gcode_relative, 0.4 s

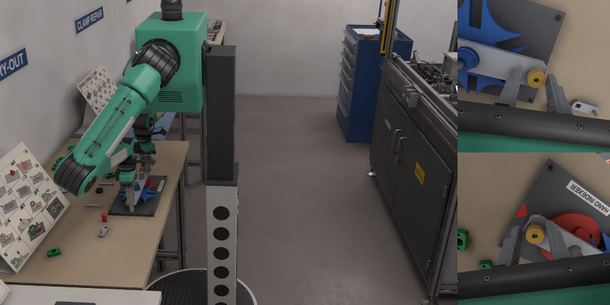R 213 -121 67, -1 0 -100, -67 75 0, 35. L 216 136 71, -1 0 -100, -9 100 0, 35. Base. Camera -230 1693 1009, 4 -90 -43, -100 -5 1

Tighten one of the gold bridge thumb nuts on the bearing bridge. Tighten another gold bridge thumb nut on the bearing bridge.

T1 G91 G1 X1.0 Y0.7 Z0.4 A0.3 B-0.6 C47.3 S34.7
T2 G91 G1 X0.1 Y0.7 Z-0.1 A0.1 B-0.1 C47.3 S34.7
